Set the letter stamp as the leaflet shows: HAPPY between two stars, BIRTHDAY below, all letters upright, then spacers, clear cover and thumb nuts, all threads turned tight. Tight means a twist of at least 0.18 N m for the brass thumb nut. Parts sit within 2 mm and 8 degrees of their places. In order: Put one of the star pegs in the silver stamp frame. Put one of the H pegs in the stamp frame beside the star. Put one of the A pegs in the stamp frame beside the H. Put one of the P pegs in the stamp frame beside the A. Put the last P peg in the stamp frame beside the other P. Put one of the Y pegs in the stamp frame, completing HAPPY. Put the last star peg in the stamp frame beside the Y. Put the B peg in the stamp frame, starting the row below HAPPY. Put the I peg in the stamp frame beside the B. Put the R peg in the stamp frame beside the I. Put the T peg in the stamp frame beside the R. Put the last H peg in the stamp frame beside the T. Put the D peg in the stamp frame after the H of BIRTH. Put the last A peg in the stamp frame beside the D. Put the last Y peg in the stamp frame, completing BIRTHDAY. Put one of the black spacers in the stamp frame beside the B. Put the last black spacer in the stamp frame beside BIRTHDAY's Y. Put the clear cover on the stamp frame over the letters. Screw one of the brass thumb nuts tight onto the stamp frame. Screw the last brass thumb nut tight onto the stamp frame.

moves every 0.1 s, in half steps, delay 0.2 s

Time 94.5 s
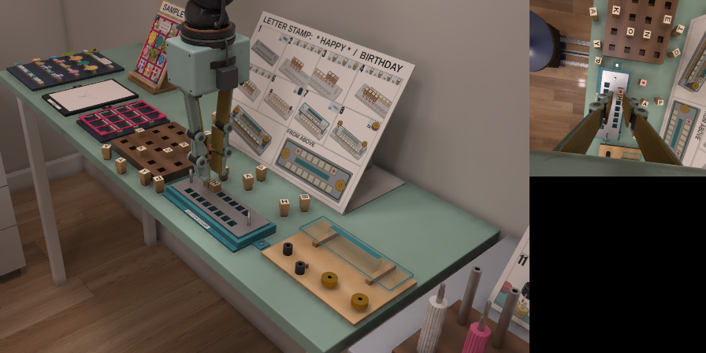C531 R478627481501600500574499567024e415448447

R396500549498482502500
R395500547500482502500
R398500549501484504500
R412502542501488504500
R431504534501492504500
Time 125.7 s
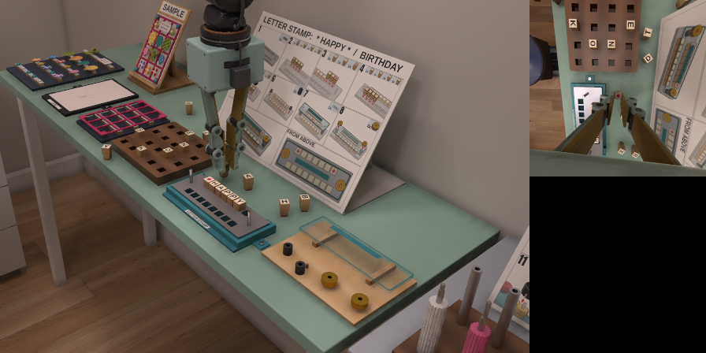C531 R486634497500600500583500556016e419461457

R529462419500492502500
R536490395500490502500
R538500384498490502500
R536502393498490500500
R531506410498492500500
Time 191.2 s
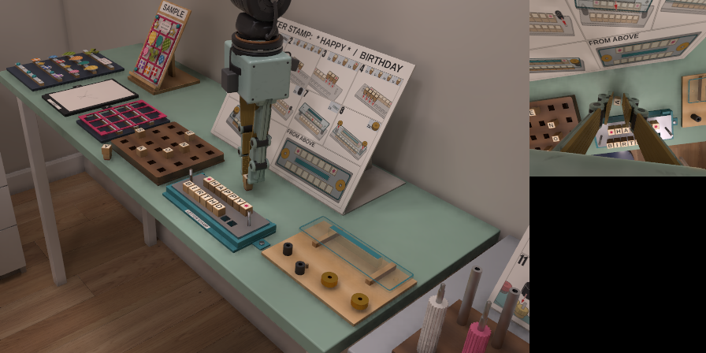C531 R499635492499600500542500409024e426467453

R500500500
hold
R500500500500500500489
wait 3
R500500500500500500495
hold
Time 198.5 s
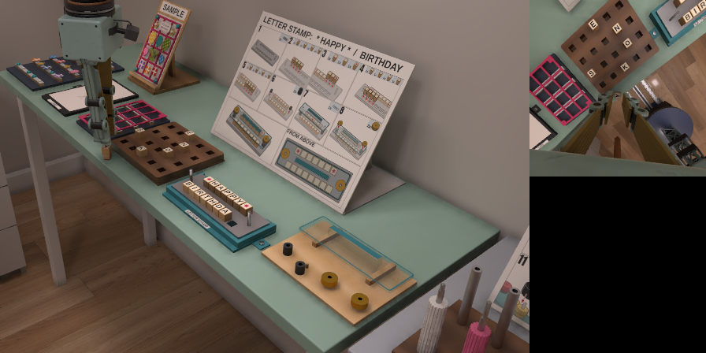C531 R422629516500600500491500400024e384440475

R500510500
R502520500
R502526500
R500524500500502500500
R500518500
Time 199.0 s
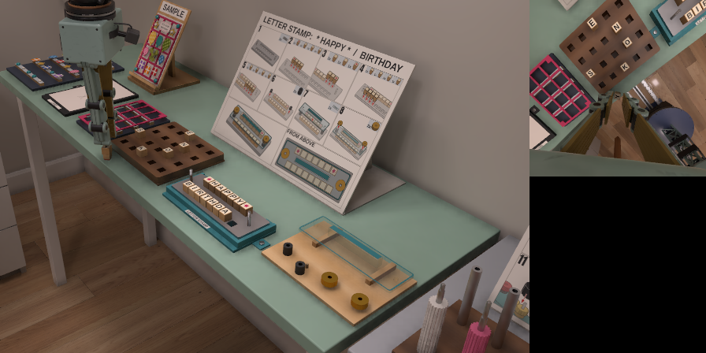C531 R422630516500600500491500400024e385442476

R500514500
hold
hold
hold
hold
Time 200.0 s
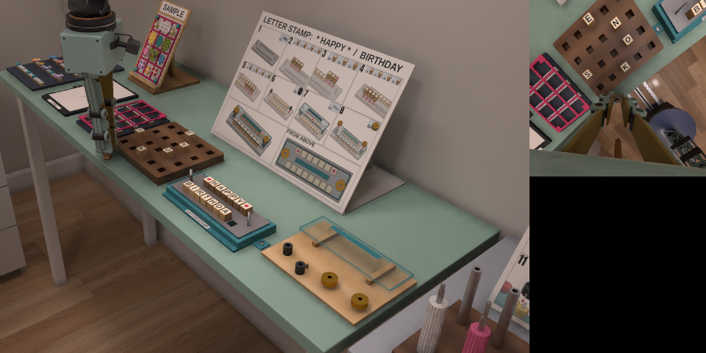C531 R422636516500600500490500401016e387445478

R500486500500500500495
R502470500
R507444493500502500500
R520430480500504500500
R548444454500512502500
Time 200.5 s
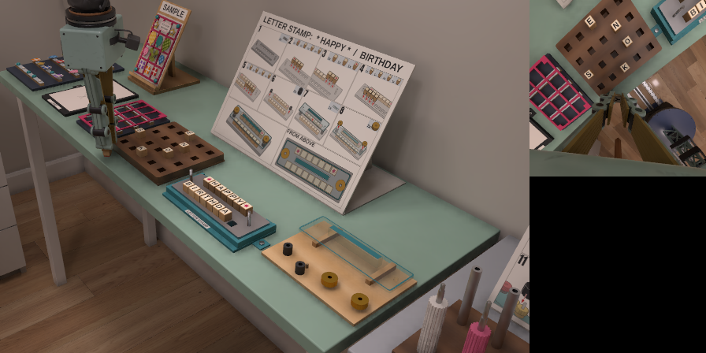C531 R422632516500600500490500401016e385442476

R574472432498520502500
R590492419498528502500
R592498417498532500500
R590502417498532498500
R588502417497532496500
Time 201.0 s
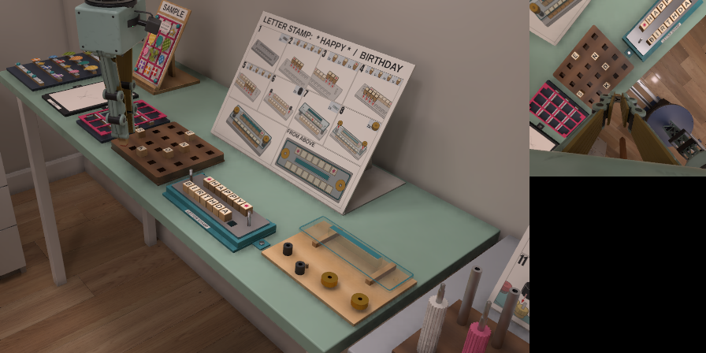C531 R437620502499600501475500403016e391435461

R592500417497532496500
R592502417497532496500
R590502417497532496500
R590500417497532496500
R590500417497532496500
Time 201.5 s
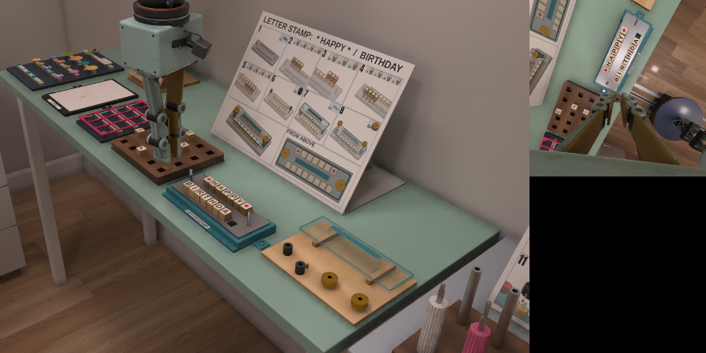C531 R462621479498600501447500415016e406439445

R588504419497528496500
R578508430497520496500
R564514442497512496500
R536524466
R516528487
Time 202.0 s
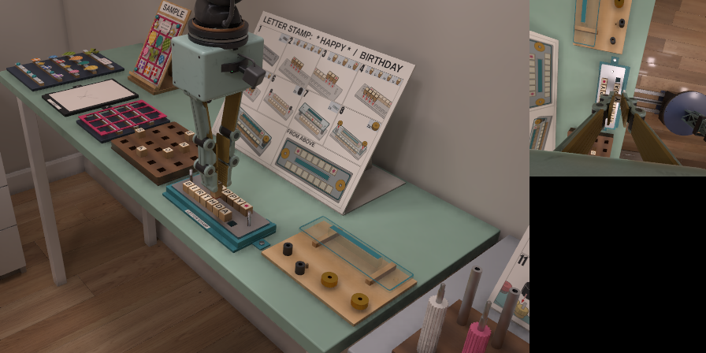C531 R486621458498600502426500433016e418444430

R504522499
R498514502497500496500
R498508502
hold
R500500500
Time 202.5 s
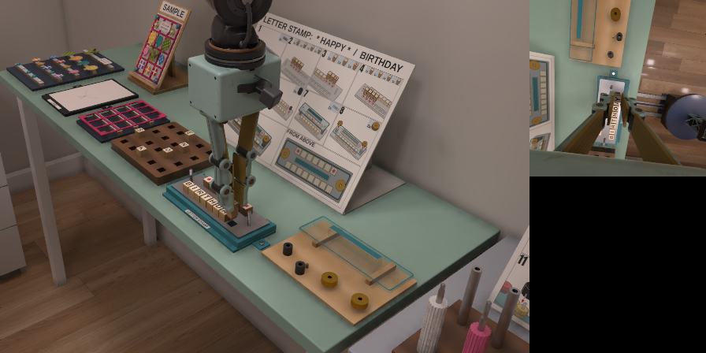C531 R491626453500600500425500434016e423449429

hold
R500502500
R500510500
R500520498
R502524500
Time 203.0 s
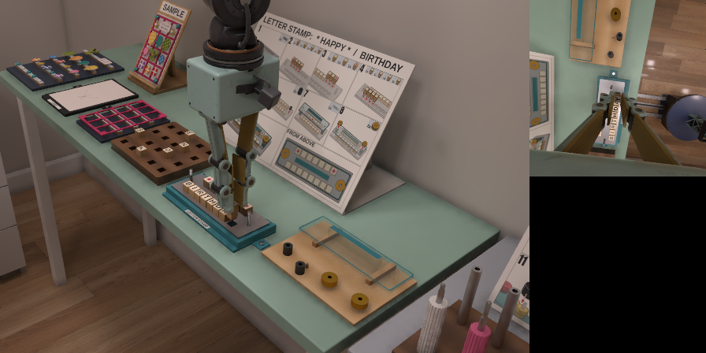C531 R491627453500600500425500434016e423449429

R500522500
R500516500
R500512500
hold
hold
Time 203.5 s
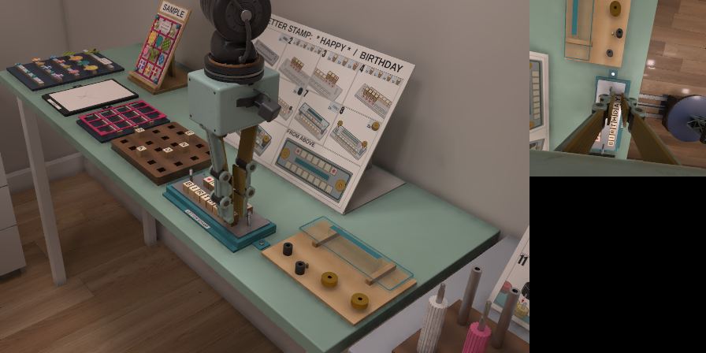C531 R492632453500600500425500434016e425453430

R500502500500500500510
R500502500500500500508
hold
hold
R500494500
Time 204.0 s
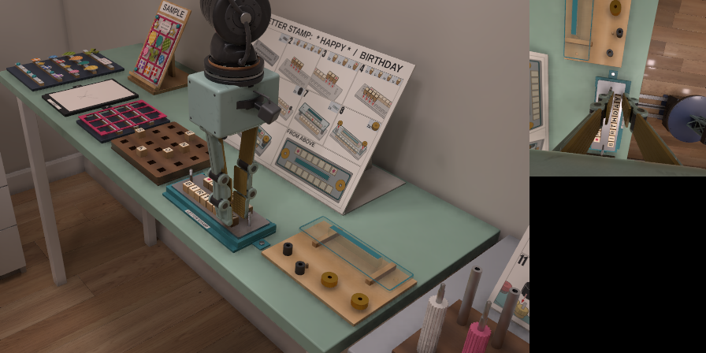C531 R492633453500600500425500434026e426453430

R500480500
R502458500
R505432497
R529430482
R566456460
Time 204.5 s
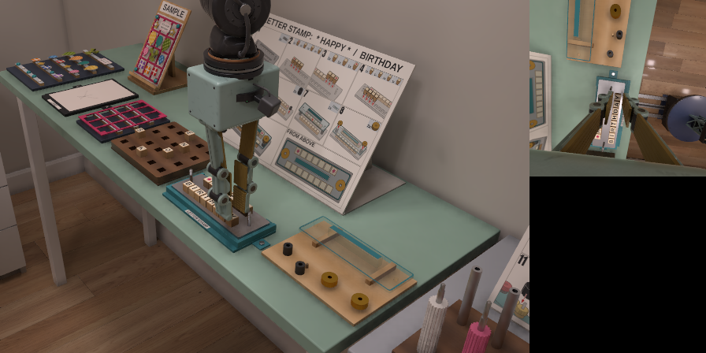C531 R492628453500600500425500434024e424450429

R591488445
R593506443
R571524457
R542550475
R516558491
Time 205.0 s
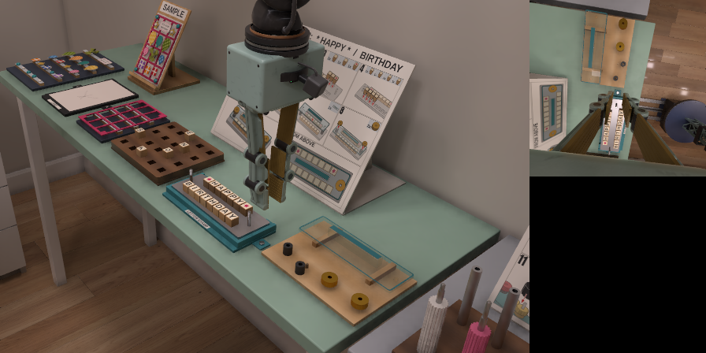C531 R509618443499600500425500434024e428452421

R505548497
R500530500
R500518500
R500510500
hold
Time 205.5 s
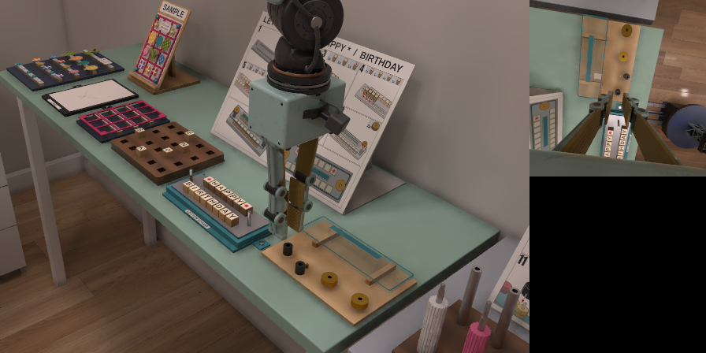C531 R514629440499600500425499434024e435461420

R500500500
hold
hold
R500510500
R502520500
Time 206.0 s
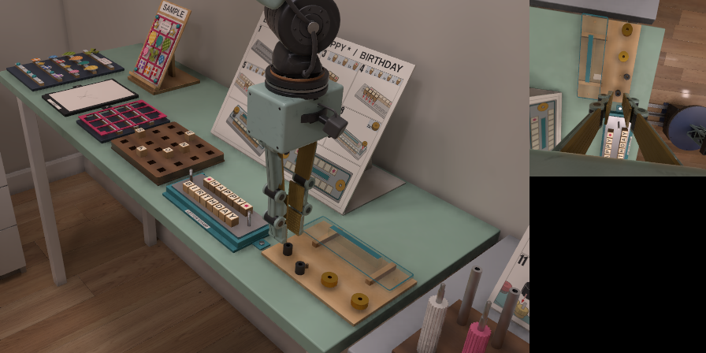C531 R514631440500600500425500434024e435461420

R502528500
R500526500
R500520500
R500514500
R500506500
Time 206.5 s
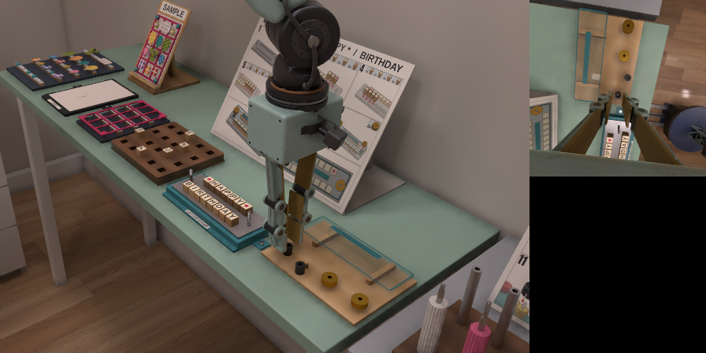C531 R515636440500600500425500434024e437465420

hold
hold
R500500500500500500488
hold
hold
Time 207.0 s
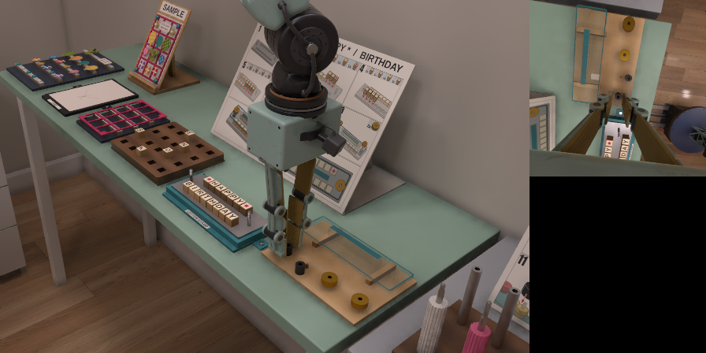C531 R515638440500600500425500434024e438466420

hold
R500498500
R500486500500500500495
R498470500
R493446507
R483430518
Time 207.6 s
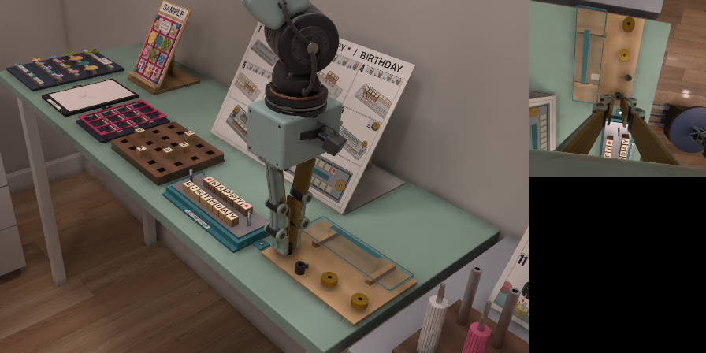C531 R515637440500600500425500434015e437465420

R458440545
R434466570
R421490585
R417496586
R417500586
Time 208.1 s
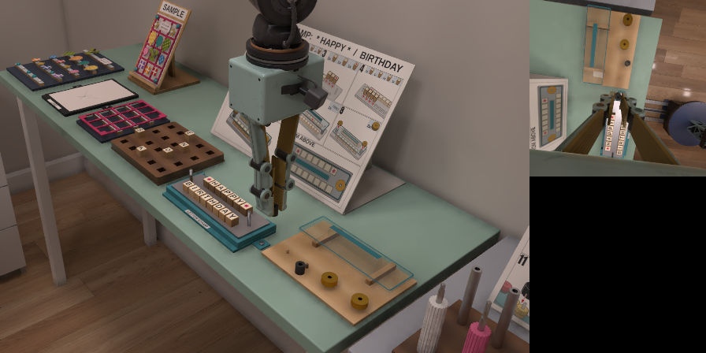C531 R506623449501600500425501434015e427453425

R418500588
R418500588
R421502585
R429500575
R443502560
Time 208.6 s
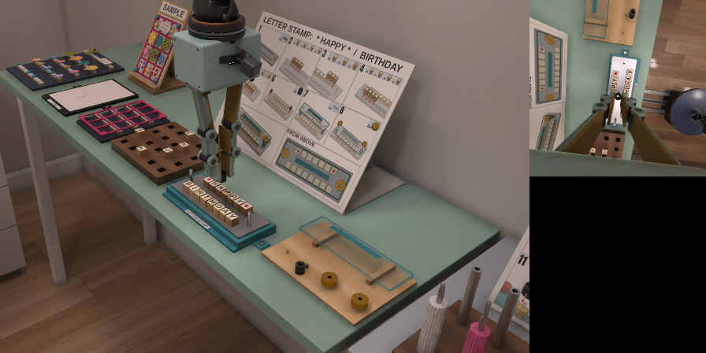C531 R482623473502600499425501434015e415446441

R463508540
R480514522
R493514507
R498510500
hold
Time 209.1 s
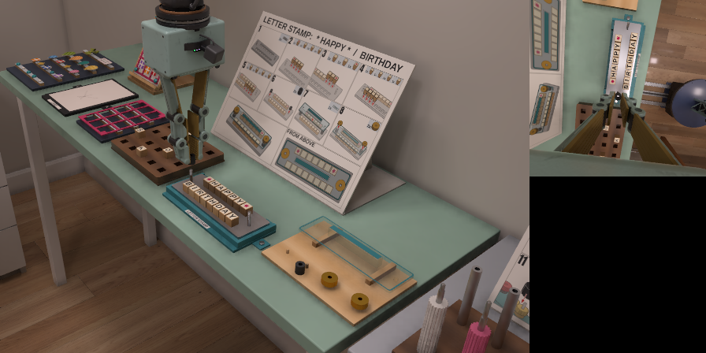C531 R469624487501600499425500434015e408444451

R500502500
hold
hold
R500508500
R502516500
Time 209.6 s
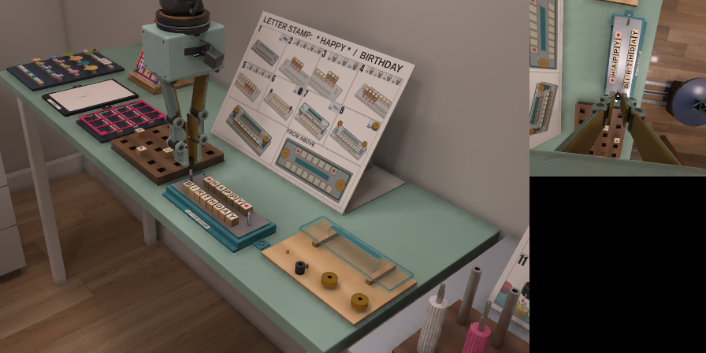C531 R468625487500600500425500434015e409445451

R502524500
R500526500
R500530500
R500528500
R500520500
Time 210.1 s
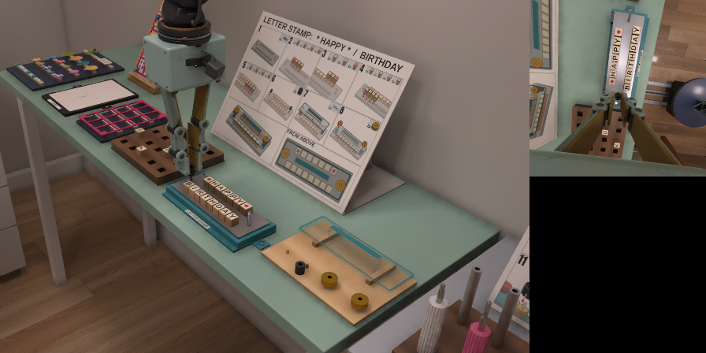C531 R469630487500600500425500434015e411448453

R500510500
R500504500
hold
hold
R500500500500500500510
R500500500500500500509
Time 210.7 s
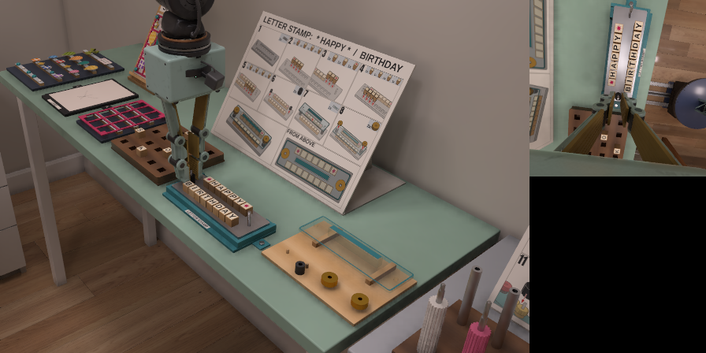C531 R469635487500600500425500434015e413451454

hold
hold
R500494500
R500482500
R506462491500502500500
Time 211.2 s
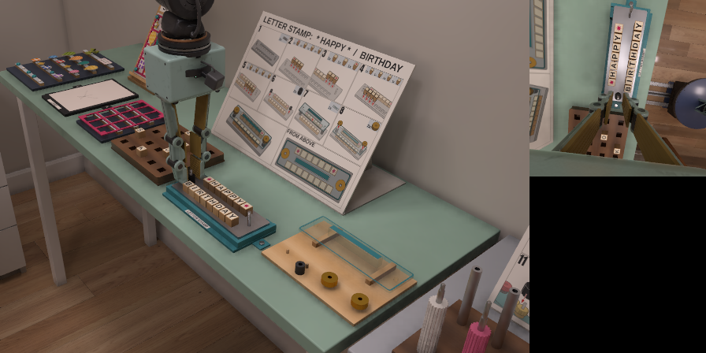C531 R469635487500600500425500434024e413451454

R518444476500504500500
R538450454500512500500
R559478427500528502500
R572498410500542502500
R577502405500550500500
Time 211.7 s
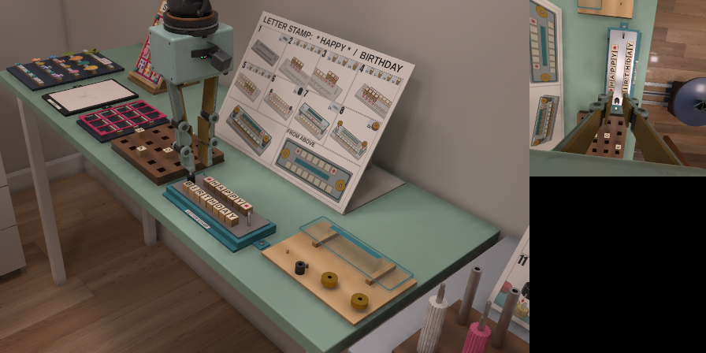C531 R475624480501600500420501440024e411445447

R575500406498554500500
R577502405498556498500
R577504403498556498500
R575500404498554498500
R577500405498552498500
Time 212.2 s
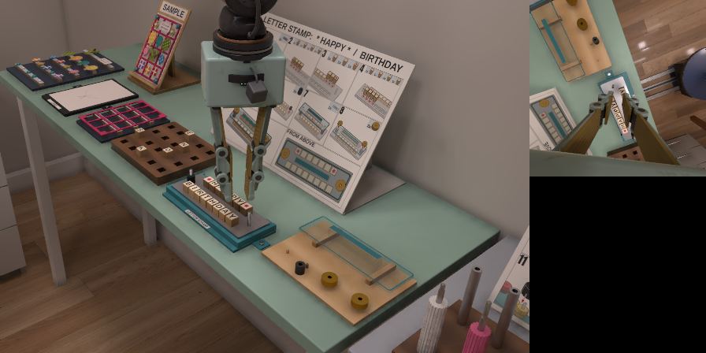C531 R496624454499600501401499486024e423449430

R575502408497550496500
R569508415497540496500
R555516428497524496500
R538524454497512496500
R517530480
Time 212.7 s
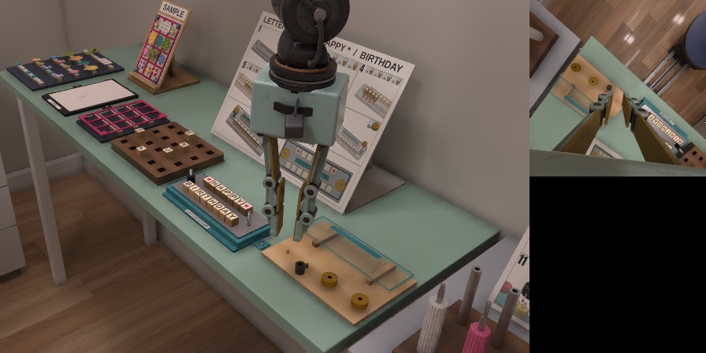C531 R516625430499600501405498530024e433457414

R502526498
R500518502
R500508502
hold
hold
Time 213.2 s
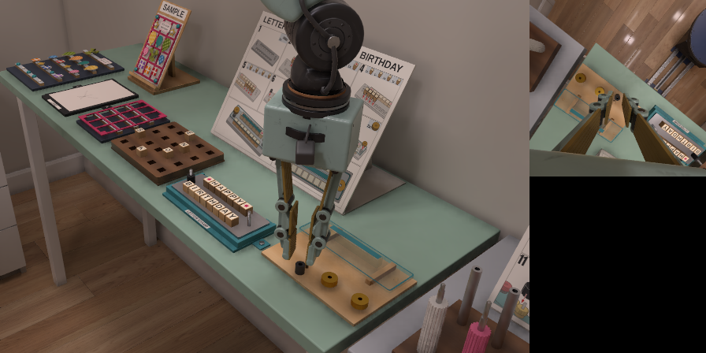C531 R520631425500600500406499533024e438463410

hold
hold
R500510500
R500520500
R500528500
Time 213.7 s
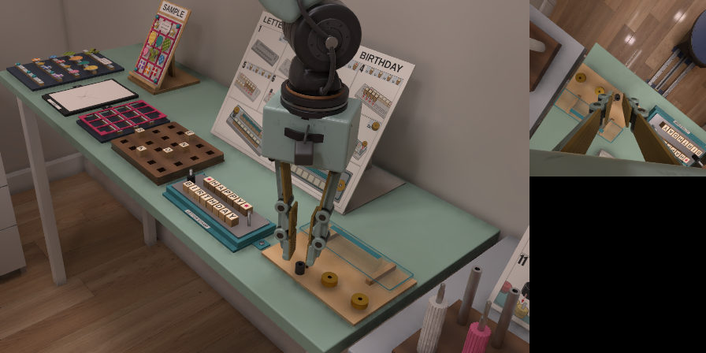C531 R520631426500600500405500533024e438463411

R500528500
R500522500
R500514500
hold
hold
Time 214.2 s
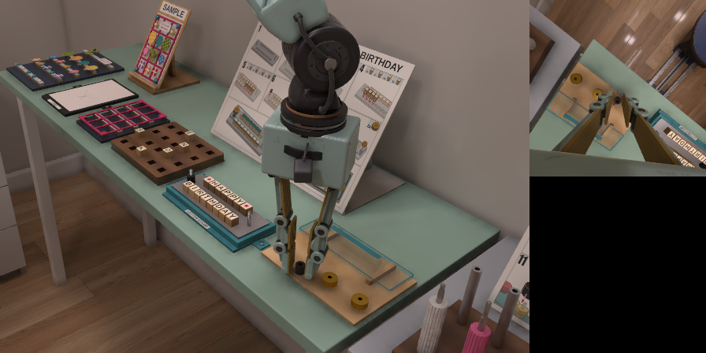C531 R520637425500600500405500533024e440467411

hold
R500500500500500500488
hold
hold
hold
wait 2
